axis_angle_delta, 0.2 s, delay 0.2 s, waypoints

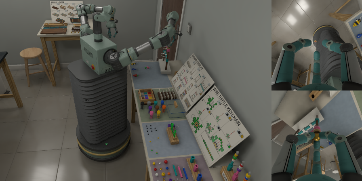R 582 -200 1081, 1 0 -100, -98 20 -1, 13, tips 0 -14 146, 13 8 146, -13 8 146. L 327 318 1036, 0 0 -100, 76 -65 0, 32, tips 0 24 146, 21 -12 147, -21 -12 147. Base. Camera -670 -1365 1867, 49 63 -61, 80 -60 3

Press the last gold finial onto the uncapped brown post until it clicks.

right position: 0.1 0.0 -1.1; rotation: -0.13 0.98 -0.13 0.7; gripper: 1.7; thumb: 0.0 2.3 -1.4; index: -3.1 -1.6 -2.4; middle: 3.0 -1.5 -2.4
left position: 0.1 -0.1 0.0; rotation: 0.95 0.31 0.01 0.4; gripper: 3.3; thumb: 0.0 0.0 0.0; index: 0.0 0.0 0.0; middle: 0.0 0.0 0.0
base: 0.0 0.0 0.1
